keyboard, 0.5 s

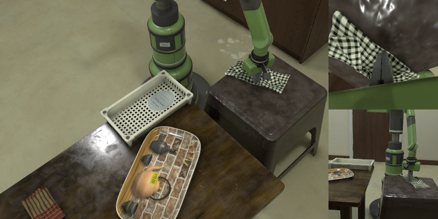R 261 1180 946, 1 100 0, -90 0 -44, 0. Camera 1648, -7 81 58, 100 9 0

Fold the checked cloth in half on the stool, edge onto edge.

> a3 w5 q20
